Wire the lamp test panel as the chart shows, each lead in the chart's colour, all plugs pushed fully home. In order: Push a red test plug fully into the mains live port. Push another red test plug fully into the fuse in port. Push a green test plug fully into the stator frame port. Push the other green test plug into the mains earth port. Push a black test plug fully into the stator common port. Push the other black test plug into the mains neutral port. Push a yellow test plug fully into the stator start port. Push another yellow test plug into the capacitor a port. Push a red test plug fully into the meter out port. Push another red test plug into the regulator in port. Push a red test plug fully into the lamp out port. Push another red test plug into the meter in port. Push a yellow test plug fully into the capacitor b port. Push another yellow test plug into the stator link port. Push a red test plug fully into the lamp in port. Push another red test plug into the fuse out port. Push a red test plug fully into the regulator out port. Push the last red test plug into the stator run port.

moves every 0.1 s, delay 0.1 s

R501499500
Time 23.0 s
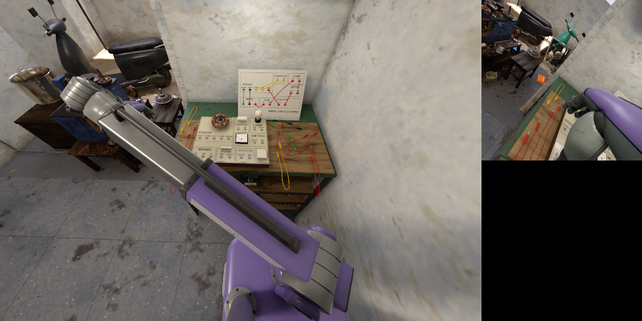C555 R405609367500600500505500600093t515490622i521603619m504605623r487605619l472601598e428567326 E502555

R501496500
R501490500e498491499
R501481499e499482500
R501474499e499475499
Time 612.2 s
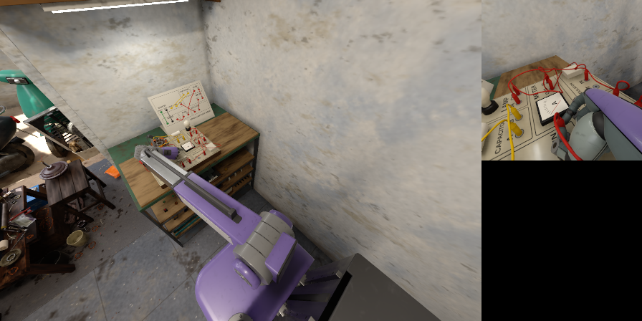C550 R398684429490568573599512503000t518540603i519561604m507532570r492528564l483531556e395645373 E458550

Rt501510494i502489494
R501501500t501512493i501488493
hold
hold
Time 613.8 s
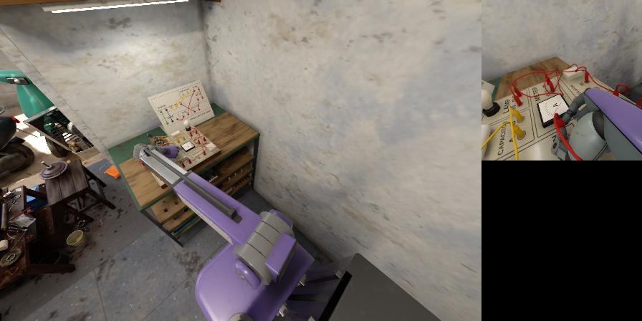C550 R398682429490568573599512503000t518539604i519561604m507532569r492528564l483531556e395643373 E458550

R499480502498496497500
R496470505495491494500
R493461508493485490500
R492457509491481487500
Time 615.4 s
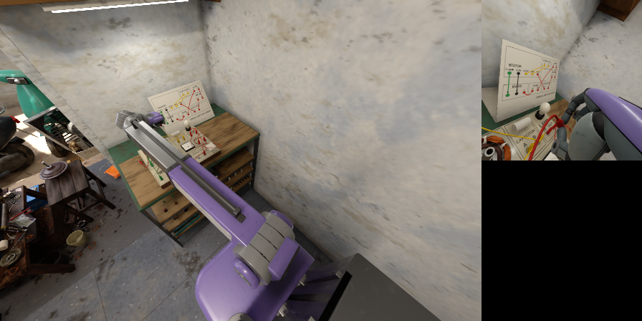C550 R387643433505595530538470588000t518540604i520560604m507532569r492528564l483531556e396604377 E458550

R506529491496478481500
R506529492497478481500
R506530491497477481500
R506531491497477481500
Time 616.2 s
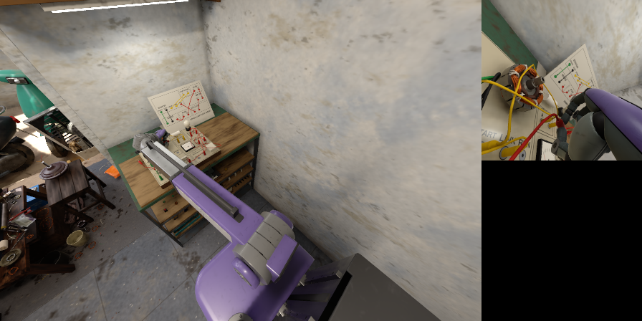C550 R392668427536586535464479591000t518540604i520560604m507532569r492528564l483531556e406626369 E458550

R509540492500479481500
R511540494500481483500
R513533499500486488500
R513524506500491493500t503511493i501490494
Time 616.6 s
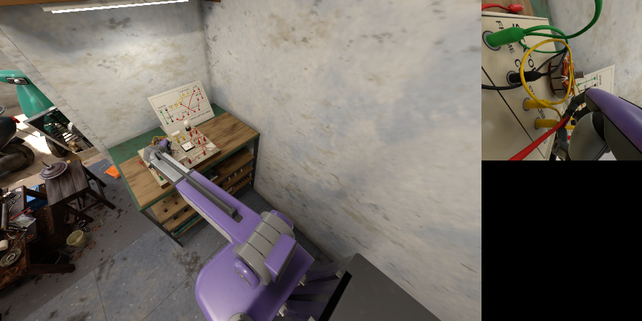C550 R395684425546575547436491576000t517541603i520560604m507532569r492528564l483531556e411640366 E458550

R510516508500496496500t503511493i501490494
R505510507t502509496i500493497
R503502502t501505498i499497499
R502499500t500494503i499501502m500504517r499503514l499502514
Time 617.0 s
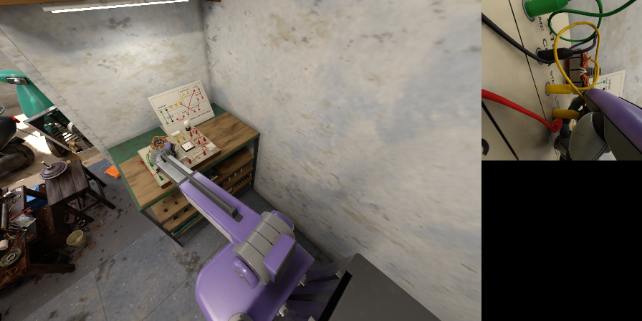C550 R398690427547573550431495573000t517546601i520555601m507532569r492528564l483531556e415646367 E458550

Rt501497503i500497501
Rt501497502i500500501
Rt501505497i501495497m500501502r500500501l500500502
Rt502511493i502491493m500498496r500499496l501499496
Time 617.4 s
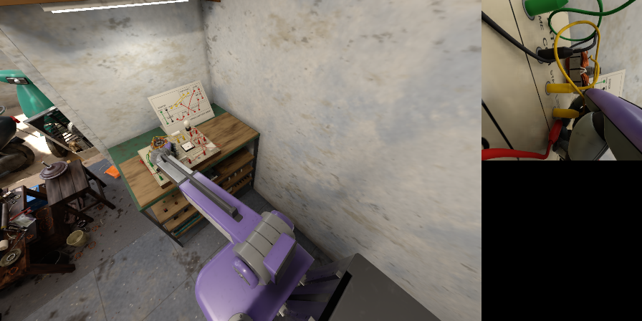C550 R399690427547573550431495573000t517541604i519554603m507536585r492531577l482532569e415647367 E458550

Rt502512493i502490493l502499496
Rt502508495i502493495l502500498
Rt501499499i500501499m500501501r500500501l501501502
Rt500488502i499511503m500501503r500501503l500500502
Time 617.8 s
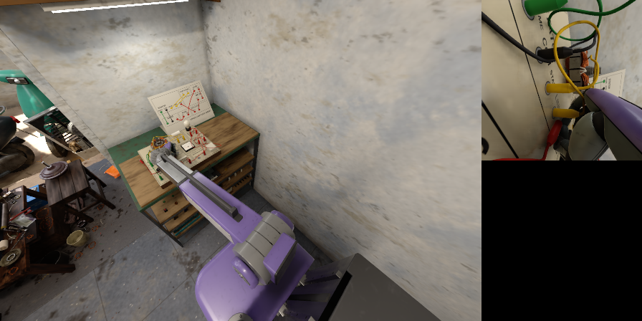C550 R399689427547573550432495573000t517544602i520553601m507534582r492530574l483531566e415646367 E458550

Rt499486502i498514503l500500504
Rt500488503i498512503m499501503r499501502l500501502
Rt500494501m499501503l500501502
Rl500501502
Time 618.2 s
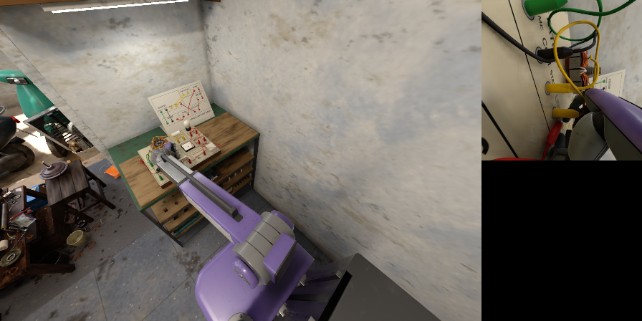C550 R399689427547573550432495573006t517530605i518567605m506535585r491532578l483532569e415646367 E458550

hold
R501495500
R501488500l500500501
R501480500
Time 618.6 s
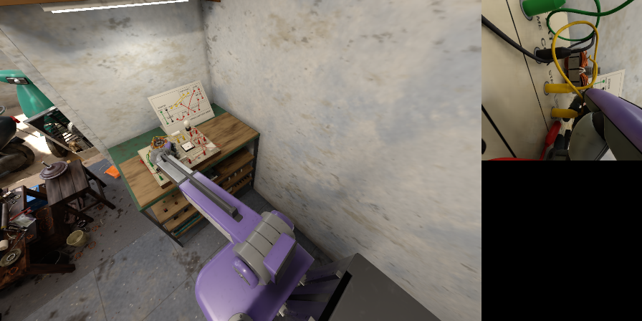C550 R399688427547573550432495573008t517529604i518568605m506536587r491532579l482532570e415646367 E458550

R501474499
R502476499t500501499
hold
R501496500t500501500
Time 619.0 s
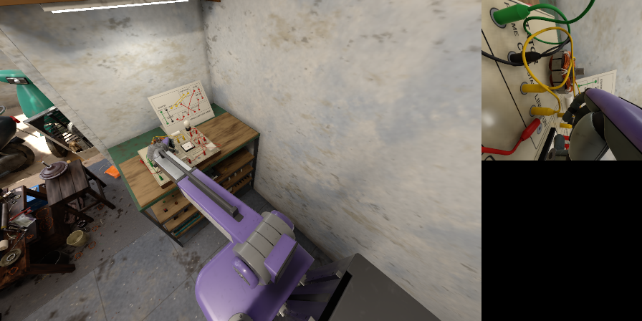C550 R399680427547573550431495573008t517529604i518568605m506536587r491532579l482532570e415639367 E458550

hold
R501499500
R502497500
R502491500
R501484500500499500500
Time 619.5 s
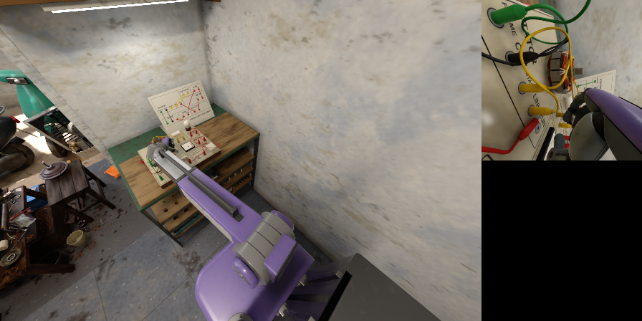C550 R399679427547573550432495573007t517530604i518568605m506536587r491532579l482532570e415638367 E458550

R501481499500493500500
R501484498500486500500
R502491495500478500500
R502497493500473500500
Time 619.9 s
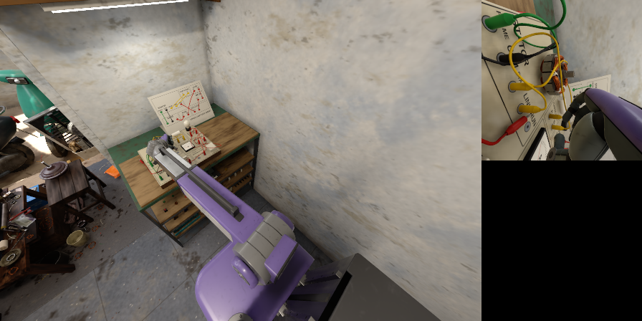C550 R399673427543573554425495566007t517530604i518568605m506536587r491532579l482532570e418633367 E458550

R503501492500471501500
R502502492499470501500
R502503493499470501500
R502503494500470501500
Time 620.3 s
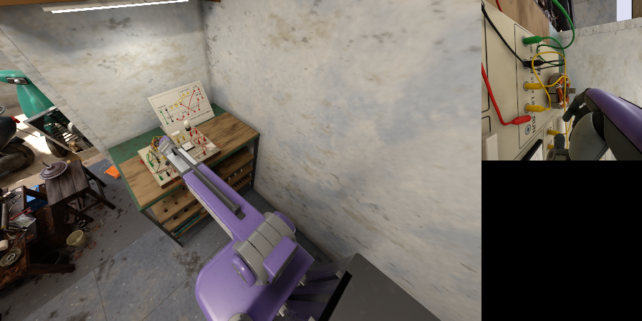C550 R398673424519573566406496533007t517530604i518568605m506536587r491532579l482532570e432632366 E458550

R502503494500470501500
R502503494499470500500
R501504495499470500500
R501506496499470501500
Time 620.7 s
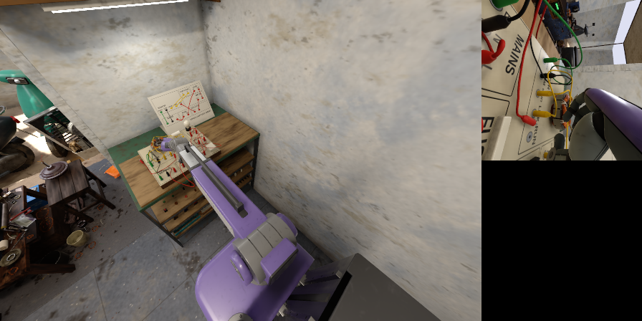C550 R397675422492573568400496493007t517530604i518568605m506536587r491532579l482532570e444633372 E458550

R500507498499473501500
R500508499499477501500
R500509500499484501500
R501509500499490501500
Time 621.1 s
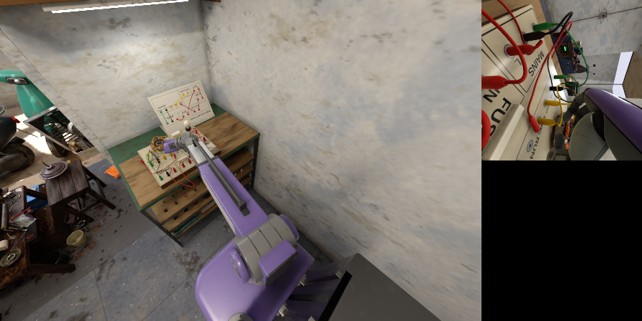C550 R396677420468573561410496458007t517530604i518568605m506536587r491532579l482532570e449636383 E458550

R501506499
R501502499500498500500
hold
hold
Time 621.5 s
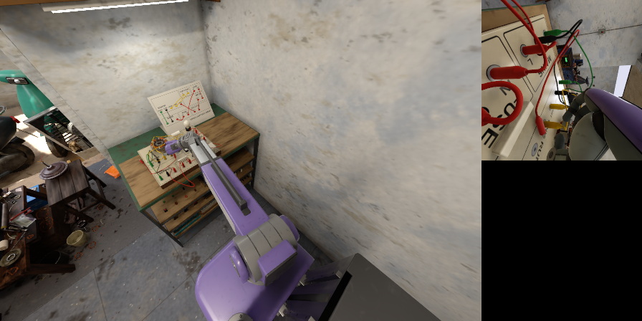C550 R396680420462573557414495450007t517530604i518568605m506536587r491532579l482532570e450638387 E458550

hold
R500506500
R500513500
R501517500
R501516500500499500500
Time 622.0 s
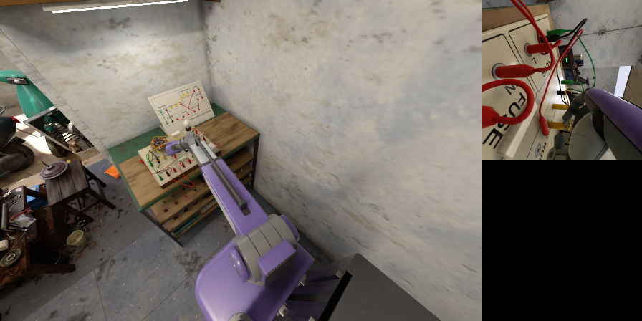C550 R396683420462573557414495449007t517530604i518568605m506536587r491532579l482532570e450641387 E458550

R501514499
R501511499
R501508499
R501506500
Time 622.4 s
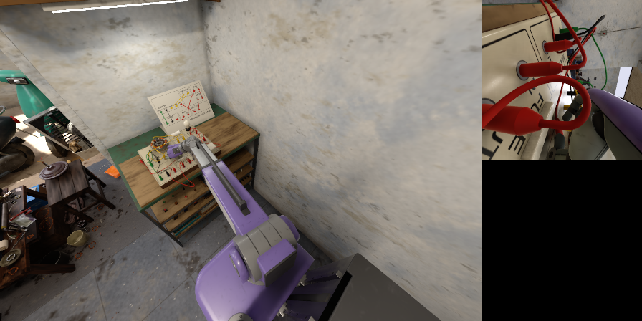C550 R396689420461573557414495449007t517530604i518568605m506536587r491532579l482532570e450646387 E458550

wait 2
Rt502500501
Rt502503501i500497500
hold
Ri501496500
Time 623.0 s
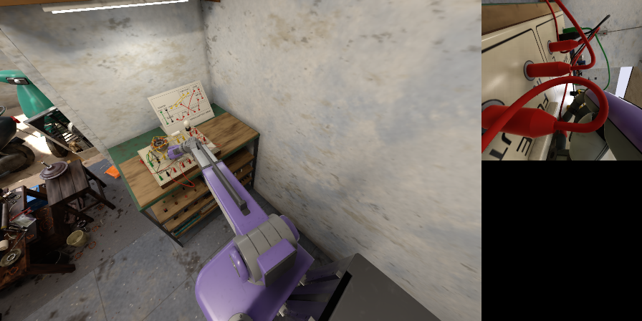C550 R396690420462573557414495449006t516530603i518568605m506536587r491532579l482532570e450647388 E458550

Rt502503500i500501500
Ri500501500
Rt502499500i500499500
Rt502505498i501492497m500500498r501499497l501500499
Rt503512495i503485493m501498496r501499496l501499497
Rt504518491i504482489m501498496l502499496
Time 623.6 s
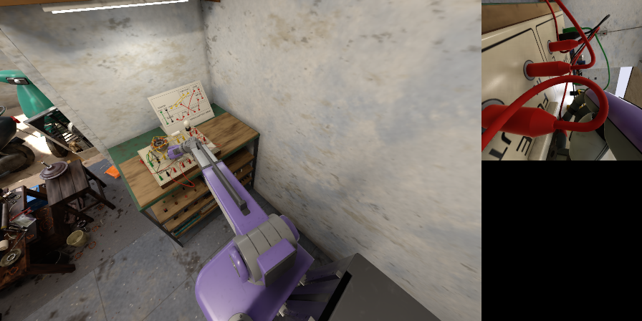C550 R396690420462573557414495449001t516533603i518563604m506536586r491531578l482532569e450647388 E458550

Ri503486492m500498496r500499496l502499496
Rt503515492m500498496r500499496l502500496
Ri503487493m500498496r500499496l501499496
Rt503515491m500499496r500499496l501499496
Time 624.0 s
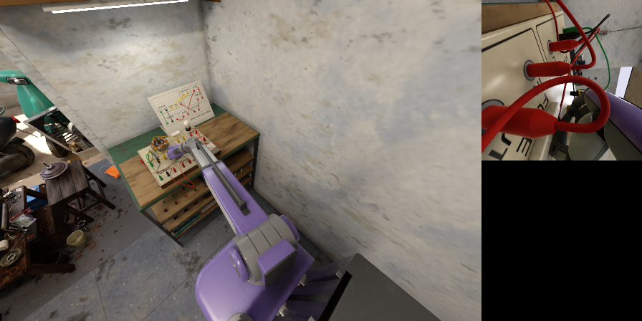C550 R396690420462573557414495449000t517537602i519559602m507533581r492530574l484531565e450647388 E458550

Ri503486492m500499496r500499496l500500497
Rm500499496r500499496l500500498
R500499500t502513492i503487493m500499496r500499496l500500498
R500495500t502512492i502488493m500500496r500499496l500500498
R500489500i502489493r500500496
